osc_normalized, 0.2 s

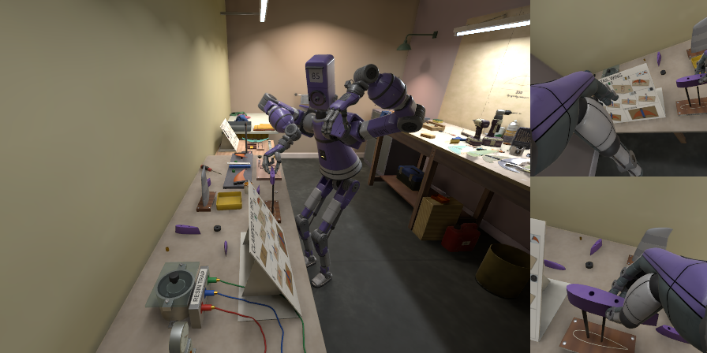R 497 138 228, 21 36 -91, 86 -51 0, 14, tips 16 29 124, 25 58 126, 7 58 125, -10 43 56. L 349 379 474, 0 0 -100, -100 0 0, 96, tips 15 12 123, 21 -106 124, 4 -106 125, -13 -107 122. Base. Camera 1052 1067 698, -44 -79 -42, -87 49 1

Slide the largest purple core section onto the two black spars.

[0.009, 0.025, -0.010, 0.014, 0.012, 0.015, 1.00, 0.000, 0.000, 0.000, 0.000, 0.000, 0.000, 0.000, 0.000, 0.000, 0.000, 0.000, 0.000, 0.000, 0.000, 0.000, 0.000, 0.000, 0.000, -1.00, 0.000, 0.000, 0.000, 0.000, 0.000, 0.000, 0.000, 0.000, 0.000, 0.000, 0.000, 0.000, 0.000, 0.000, 0.000]
